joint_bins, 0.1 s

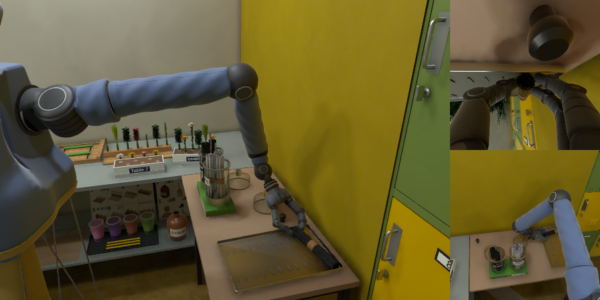R joints -50 106 -7 88 -74 -13 164, 245 -998 791, -57 -49 -66, 53 -83 16, 27, tips 0 -25 177, 15 26 178, -15 24 178. Torso joints 713. Base. Camera -865 -853 1603, 91 10 -39, 11 -99 -2

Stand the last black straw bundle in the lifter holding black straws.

141 129 116 131 131 130 126 21 128 128 128 128 128 128 128 128 128 128 128 128 128
